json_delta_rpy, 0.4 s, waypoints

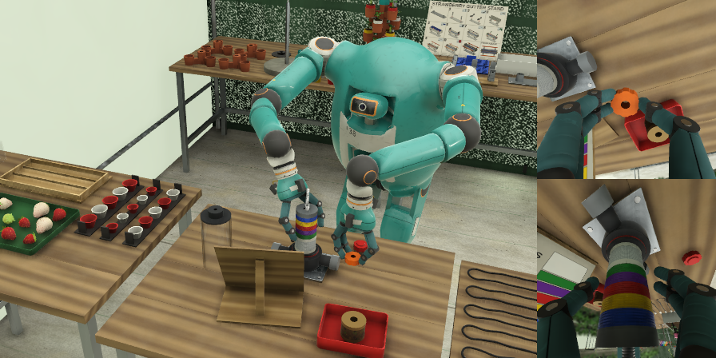R 589 84 117, 7 46 -88, -99 13 -1, 76, tips 0 -47 146, 12 46 147, -12 46 147. L 612 244 117, 0 0 -100, 6 100 0, 29, tips 0 23 145, 12 -22 146, -12 -25 147. Base. Camera 1661 782 975, -69 -53 -49, -61 79 1

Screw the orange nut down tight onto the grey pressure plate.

{"right": {"position": {"x": -6.0, "y": -49.3, "z": 7.2}, "grip": 0.63, "thumb": {"thumb_x": 0.0, "thumb_y": -1.7, "thumb_z": -0.1}, "index": {"index_x": 0.0, "index_y": 2.0, "index_z": -0.2}, "middle": {"middle_x": 0.0, "middle_y": 2.2, "middle_z": -0.2}}, "left": {"position": {"x": -5.0, "y": -35.8, "z": 92.8}, "rotation": {"roll": 0.0, "pitch": -0.2, "yaw": 14.9}, "grip": 0.12, "thumb": {"thumb_x": 0.0, "thumb_y": -21.0, "thumb_z": -8.0}, "index": {"index_x": 0.0, "index_y": 16.0, "index_z": -5.0}, "middle": {"middle_x": 0.0, "middle_y": 19.1, "middle_z": -6.1}}}
